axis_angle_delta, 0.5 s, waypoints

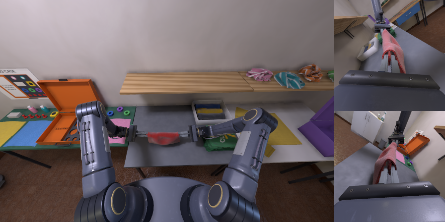R 457 -87 142, 0 98 -22, 77 14 62, 7. L 457 147 142, 1 -98 -22, -77 13 -62, 8. Base. Head 0 48. Camera 53 0 843, 67 0 -74, 0 -100 0

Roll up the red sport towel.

right position: -8.5 -0.5 -8.0; rotation: -0.75 0.62 -0.23 22.6; gripper: 0.4
left position: -8.5 0.0 -8.5; rotation: 0.75 0.63 0.22 23.0; gripper: 0.4
base: 0.0 0.0 0.0
head: 0.1 0.0
